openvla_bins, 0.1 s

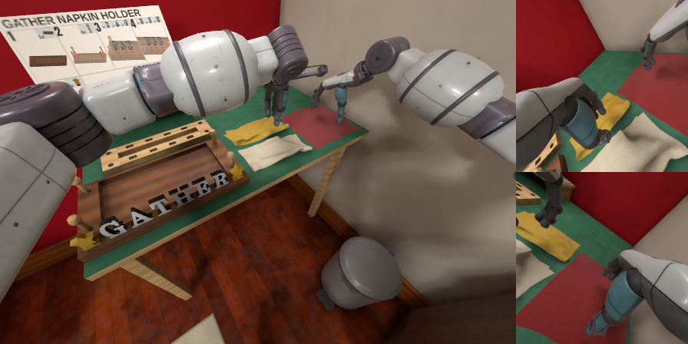R 271 -241 736, -1 66 75, -56 -63 54, 110, tips 21 -7 153, 30 123 155, 6 123 155. L 59 -197 654, 0 67 75, 18 73 -66, 36, tips 21 -30 153, 30 -86 155, 5 -86 154. Base. Camera 458, 0 -67 -75

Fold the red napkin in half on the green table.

129 132 133 128 128 128 234 128 128 128 128 128 128 128 128 128 132 128 128 128 129 129 77 128 128 128 128 128 128 128 128 128 128 128 128
